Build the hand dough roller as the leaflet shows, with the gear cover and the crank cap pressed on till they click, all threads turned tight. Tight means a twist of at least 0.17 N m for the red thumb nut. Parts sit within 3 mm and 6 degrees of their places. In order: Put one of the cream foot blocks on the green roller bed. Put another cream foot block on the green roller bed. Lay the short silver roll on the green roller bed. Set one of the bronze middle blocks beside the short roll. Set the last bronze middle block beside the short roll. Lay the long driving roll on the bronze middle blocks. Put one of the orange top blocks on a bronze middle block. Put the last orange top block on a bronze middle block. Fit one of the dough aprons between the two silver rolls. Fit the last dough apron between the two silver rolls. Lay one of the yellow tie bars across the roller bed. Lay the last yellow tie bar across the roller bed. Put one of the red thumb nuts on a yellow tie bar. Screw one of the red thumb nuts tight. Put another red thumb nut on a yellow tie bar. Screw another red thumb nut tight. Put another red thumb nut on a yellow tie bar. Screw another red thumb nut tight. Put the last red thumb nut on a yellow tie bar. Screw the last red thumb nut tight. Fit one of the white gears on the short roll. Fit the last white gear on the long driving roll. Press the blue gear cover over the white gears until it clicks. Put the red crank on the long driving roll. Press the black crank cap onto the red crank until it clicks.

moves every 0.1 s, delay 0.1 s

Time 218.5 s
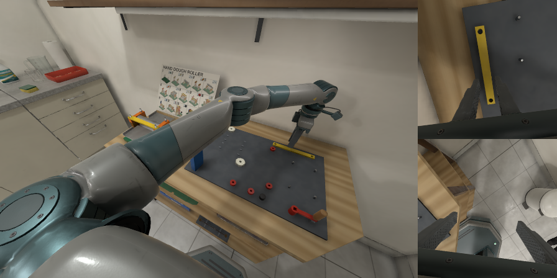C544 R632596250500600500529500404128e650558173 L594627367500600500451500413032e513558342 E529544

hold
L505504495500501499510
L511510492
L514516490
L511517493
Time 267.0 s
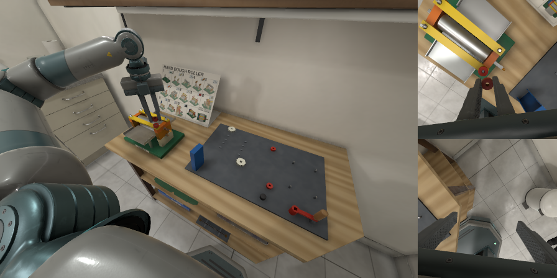C544 R633595251500600500529500404128e651558173 L434591370501600499593499537023e363545332 E529544

L430505540501457502500
L431505539501462502500
L436505536501469501500
L450505529501478501500
L465504520501486502500
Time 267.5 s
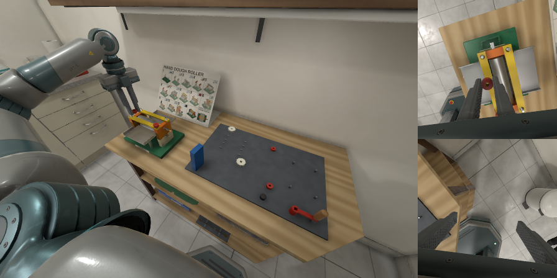C544 R633595251500600500529500404128e651558173 L406593387501600499557500582023e356551324 E529544

L481501511501493502500
hold
hold
hold
hold
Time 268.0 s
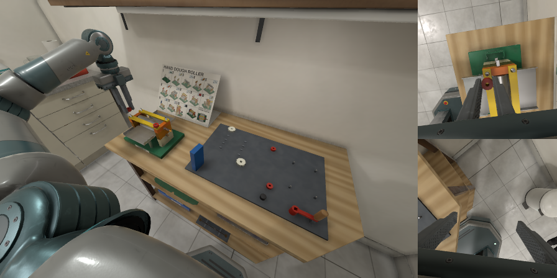C544 R633596251500600500529500404128e651558173 L399593391500600500549500587023e355552323 E529544

hold
hold
L501500499
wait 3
L497504501
L493510503
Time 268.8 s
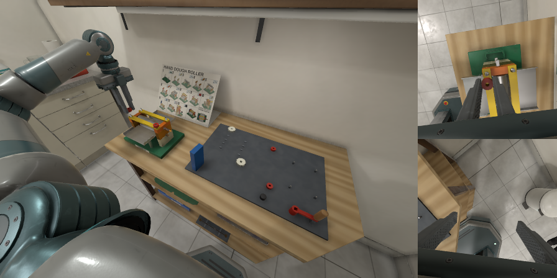C544 R633595251500600500529500404128e651558173 L400594391500600500549500587023e356552323 E529544

L493513503500499500500
L495512502
L498509500
L500508499
L500508498
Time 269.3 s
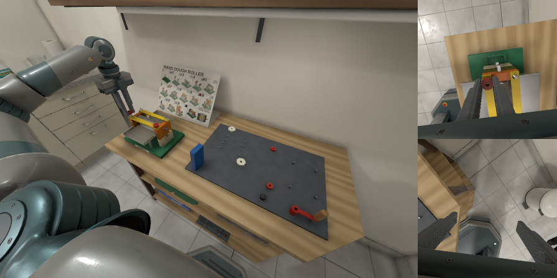C544 R633595251500600500529500404128e651558173 L397599392500600500549500587023e355553322 E529544

L500507498
L500505499
hold
hold
hold
L500501499500523499500
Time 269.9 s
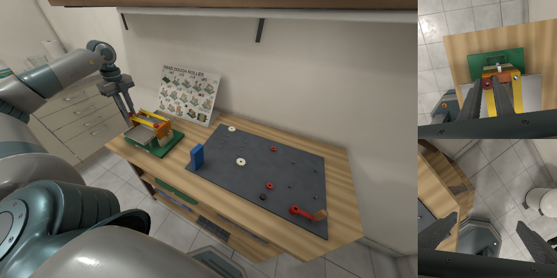C544 R633596251500600500529500404128e651558173 L397601392500600500549500587023e355553322 E529544

L500501499500545499500
L500501499500562500500
L500501499500567500500
L500501499500568500500
L500501499500568500500
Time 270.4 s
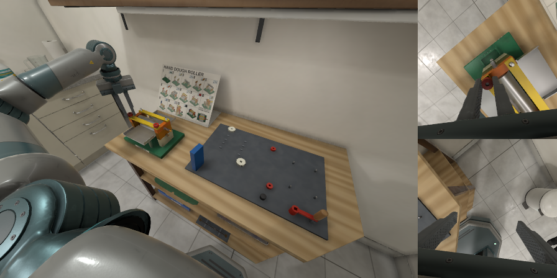C544 R633596251500600500529500404128e651558173 L397601392500600500590500543023e355553322 E529544

L500501499500568499500
L501501499500568500500
L501501499500568500500
L501501499500568500500
L501501499500568500500
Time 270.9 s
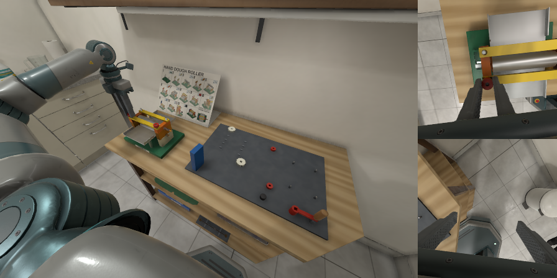C544 R633595251500600500529500404128e651558173 L397601392500600500584501446023e355553322 E529544

L501501499499568500500
L501501499499568500500
L501501499499568500500
L501501499499568499500
L501501499499568499500
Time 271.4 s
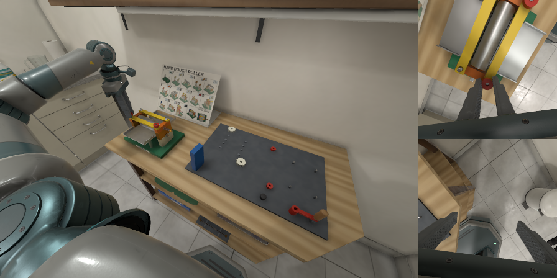C544 R633595251500600500529500404128e651558173 L397601392500600500499500400023e355553322 E529544

L501501498500568500500
L501500498500568500500
L501500498500568500500
L501500499499568500500
L501500499500568500500
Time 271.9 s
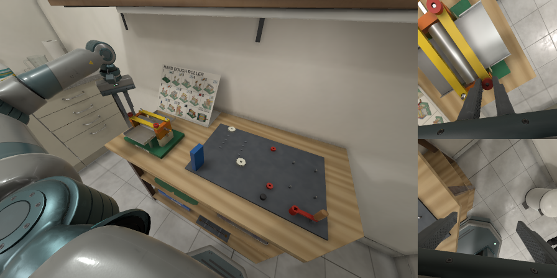C544 R633595251500600500529500404128e651558173 L397601392500600500414500448023e354554321 E529544

L501500499500564500500
L501500499500545500500
hold
L501500499500508500500
hold
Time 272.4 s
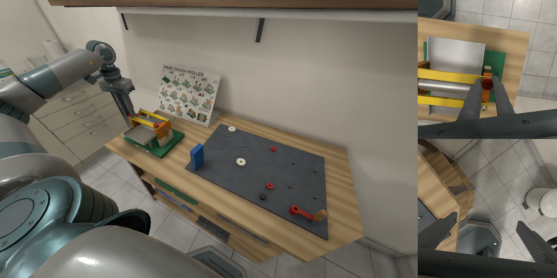C544 R633595251500600500529500404128e651558173 L397601392500600500403500524023e355554322 E529544

hold
hold
L501500499500477500511
L501500499500454500500
L501500499500437500500
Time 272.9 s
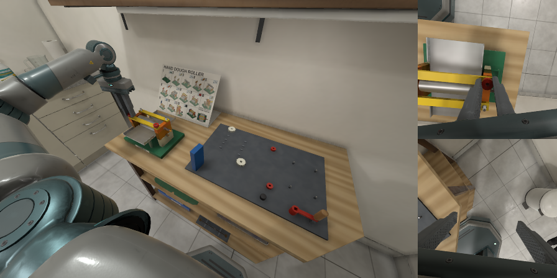C544 R633595251500600500529500404128e651558173 L397601392500600500402500521023e355554322 E529544

L500499499500432500500
L499499498500432500500
L499499498500431500500
L500499499500432500500
L500499499500431500500
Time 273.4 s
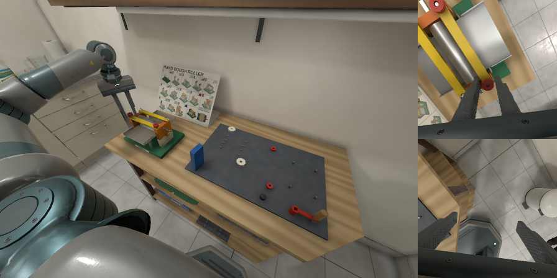C544 R633595251500600500529500404128e651558173 L398602392500600500429500430034e355554322 E529544

L500499499500432500500
L500499499501432500500
L500499499501432500500
L500499499501431500500
L500499499500431500500
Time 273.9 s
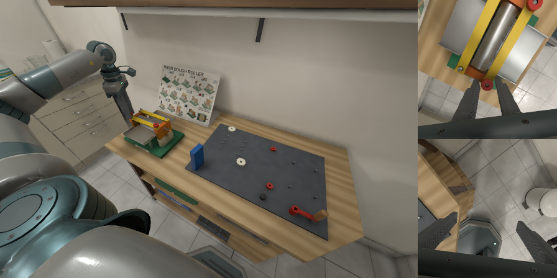C544 R633595251500600500529500404128e651558173 L398602392500600500524500403034e355554321 E529544

L500499499500432500500
L500499499500432500500
L500499499500432500500
L500499499500431500500
L500499499500431500500
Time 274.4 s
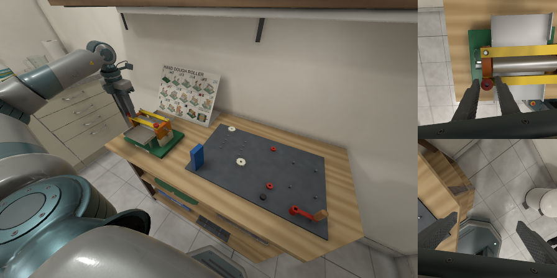C544 R633595251500600500529500404128e651558173 L398602392500600500596500471034e355554322 E529544

L500499499501432500500
L500499499501432500500
L499499499500432500500
L499499499500431500500
L500499499500432500500
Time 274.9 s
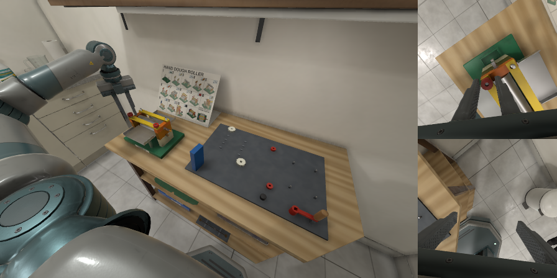C544 R633595251500600500529500404128e651558173 L398602392500600500574500567034e354554321 E529544

L500499499500432500500
L500498499500432500500
L500499499500435500500
L500499499500454500500
hold
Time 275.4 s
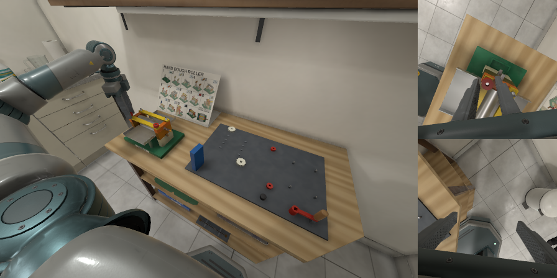C544 R633595251500600500529500404128e651558173 L398601392500600500481500598034e354554321 E529544

L500499499500493500500
hold
hold
L500499499500523500467
L500499499500546500500
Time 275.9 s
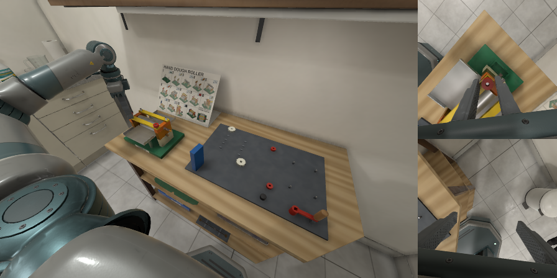C544 R633595251500600500529500404128e651558173 L398602392500600500461500592034e355554321 E529544

L500499498500564500500
L500499498500568500500
L500499499500568500500
L500499499500568500500
L500499499500568500500
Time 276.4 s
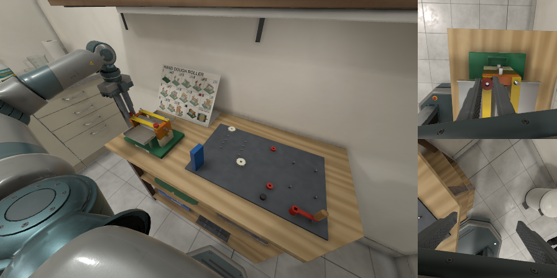C544 R633595251500600500529500404128e651558173 L398602392500600500543500590024e354554321 E529544

L500499499500569500500
L500499499500569500500
L500499499500569500500
L500499499500568500500
L500499499500568500500
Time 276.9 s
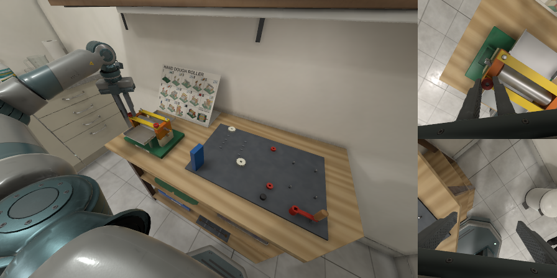C544 R633595251500600500529500404128e651558173 L397602392500600500600500510024e355554321 E529544

L501499499500568500500
L501499499500569500500
L501499499500569500500
L501499499500569500500
L501499499500568500500
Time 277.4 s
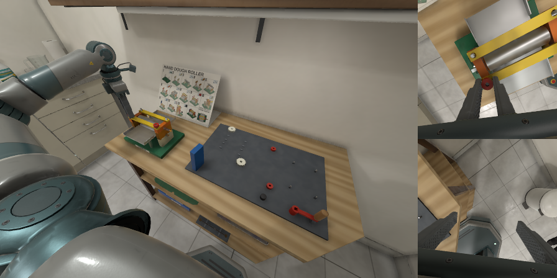C544 R633595251500600500529500404128e651558173 L397602392500600500559500419024e355554321 E529544

L501499499500568500500
L501499499500569500500
L501499499500569500500
L501499498500569500500
L501499498500568500500
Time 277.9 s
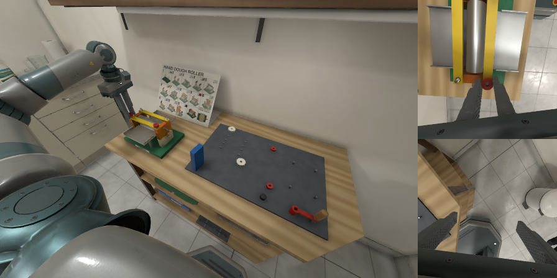C544 R633595251500600500529500404128e651558173 L397602392500600500461500408024e355554322 E529544

L501499498500568500500
L501499498500569500500
L501499498500569500500
L501499498500565500500
L501499498500545500500
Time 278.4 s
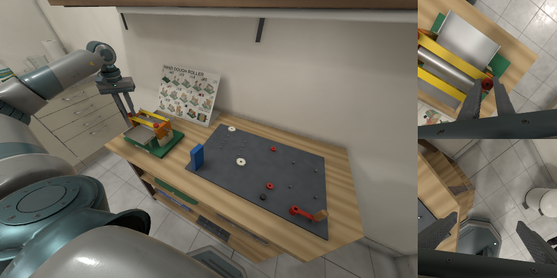C544 R633595250500600500529500404128e651558173 L397602392500600500401500486024e355554321 E529544

L501499498500523500500
hold
hold
hold
L500499498500477500510
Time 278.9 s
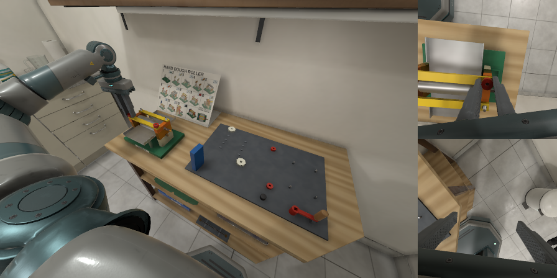C544 R633595250500600500529500404128e651558173 L397602392500600500404500526024e355554321 E529544

L500499498500454500500
L500499498500437500500
L500499499500432500500
L500499499500432500500
L500499499500432500500
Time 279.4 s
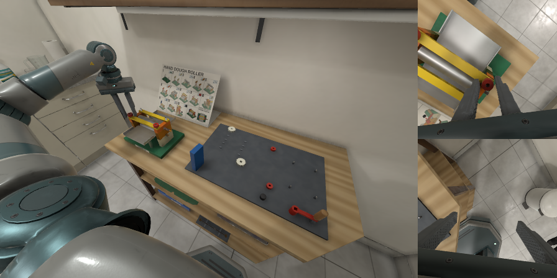C544 R633595251500600500529500404128e651558173 L398602392500600500406500465034e355554322 E529544

L500499499500432500500
L500499499500431499500
L500499499500431500500
L500499499501431500500
L500499499500432500500
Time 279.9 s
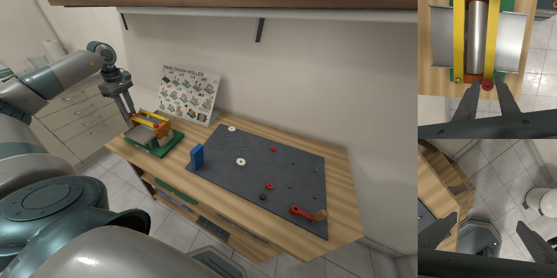C544 R633595251500600500529500404128e651558173 L398602392500600500483500401034e355555322 E529544

L500499499501432500500
L499498499500432500500
L500499499500432500500
L500499499500432500500
L500499499500432500500
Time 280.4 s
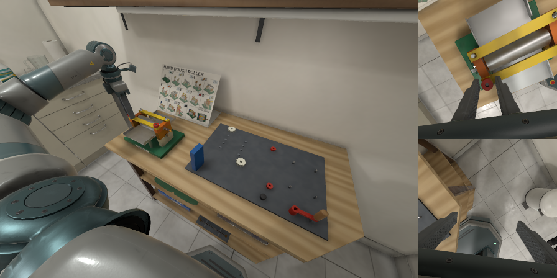C544 R633595251500600500529500404128e651558173 L397602392500600500576500435034e355555322 E529544

L500499499501431500500
L500499499500431500500
L500499498500431500500
L500499499500432500500
L500499499500432501500
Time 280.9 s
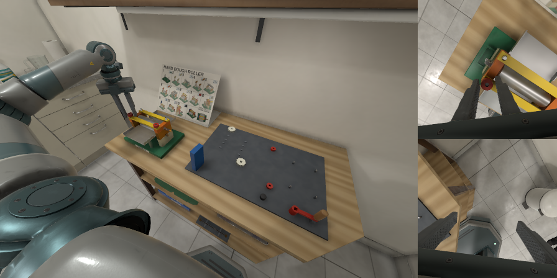C544 R633595251500600500529500404128e651558173 L398602392500600500595500532034e355555322 E529544

L500499499500432501500
L500499499500432500500
L499499499500432500500
L499499499500432500500
L500499499500435500500
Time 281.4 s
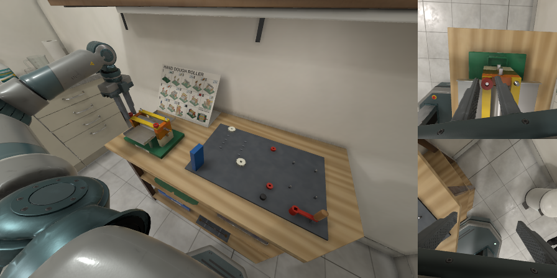C544 R633595251500600500529500404128e651558173 L398602392500600500522500598034e355555322 E529544

L500499499500454500500
hold
L500499498500493500500
hold
hold
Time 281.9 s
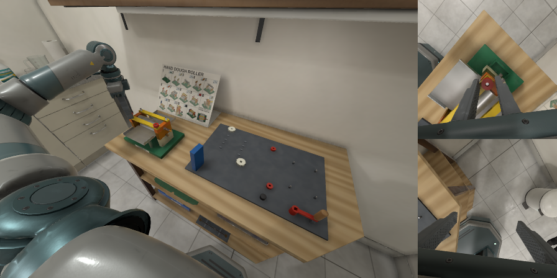C544 R633595251500600500529500404128e651558173 L398602392500600500462500592034e355555322 E529544

L500499499500523500466
L500499499500546500500
L500499499500563500500
L500499499500568500500
L500499499500569500500
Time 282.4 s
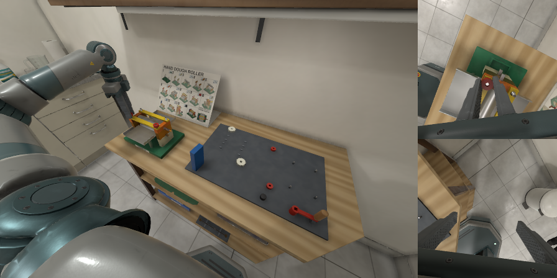C544 R633595251500600500529500404128e651558173 L398602392500600500503500600024e355555322 E529544

L500499499500569500500
L500499499500568500500
L500499499500568500500
L500499499500568500500
L500499499500569500500
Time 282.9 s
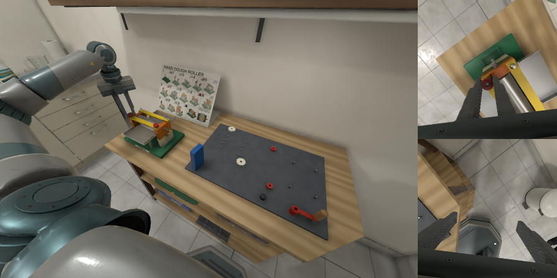C544 R633595251500600500529500404128e651558173 L397602392500600500587500549024e355555322 E529544

L500499499500569500500
L501499499500569500500
L501499499500568500500
L501499499500568500500
L501499499500568500500
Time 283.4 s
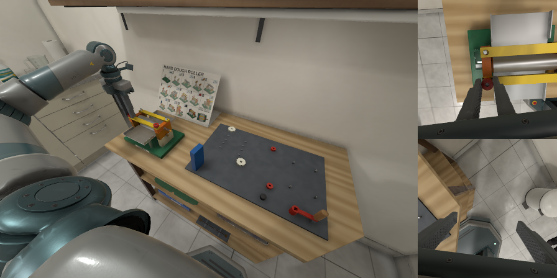C544 R633595251500600500529500404128e651558173 L397602392500600500587500450024e355555321 E529544

L501499499500569500500
L501499499500569500500
L501499499500569500500
L501499499500568500500
L501499499500568500500
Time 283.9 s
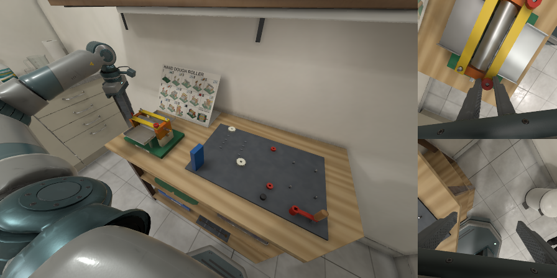C544 R633595251500600500529500404128e651558173 L397602392500600500501500400024e355555321 E529544

L501499498500568500500
L501499498500569500500
L501499498500569500500
L501499498500569500500
L501499498500568500500
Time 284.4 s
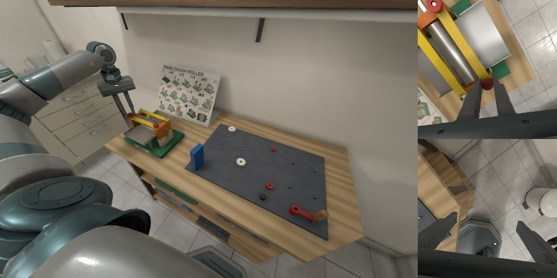C544 R633595251500600500529500404128e651558173 L397602392500600500415500448024e355555321 E529544

L501499498500564500500
L501499498500545500500
L501499498500524500500
hold
hold
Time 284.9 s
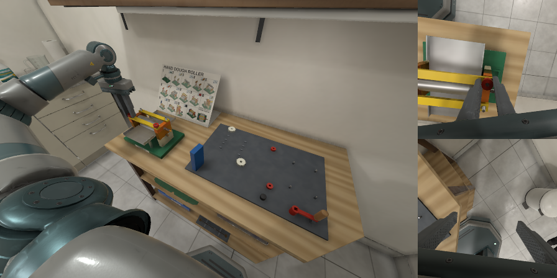C544 R633595250500600500529500404128e651558173 L397602392500600500403500525024e355555321 E529544

hold
L501499498500477500510
L501499498500453500500
L500499498500436500500
L500499499500432500500
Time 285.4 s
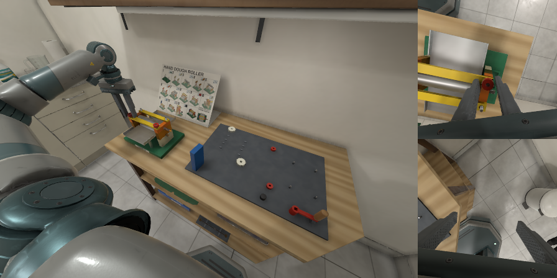C544 R633595251500600500529500404128e651558173 L398602392500600500400500505034e355555322 E529544

L499499499500432500500
L500499499500431500500
L500499499500431500500
L500499499500431500500
L500499499500432500500
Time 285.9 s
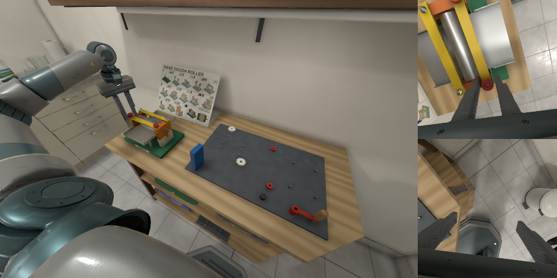C544 R633595251500600500529500404128e651558173 L398602392500600500445500417034e355555322 E529544

L500499499500432500500
L500499499500432500500
L500499499500432500500
L500499499501432500500
L500499499501432500500
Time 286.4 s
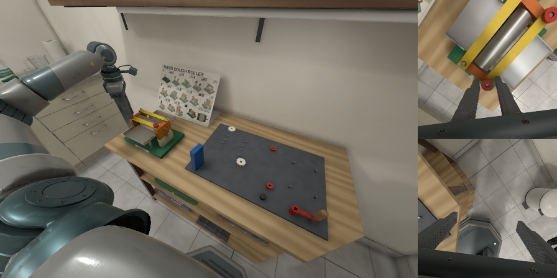C544 R633595251500600500529500404128e651558173 L398602392500600499543499410034e355555322 E529544

L500498499501431500500
L500498499500431500500
L499499499500431500500
L499500499500432500500
L499500499500432500500
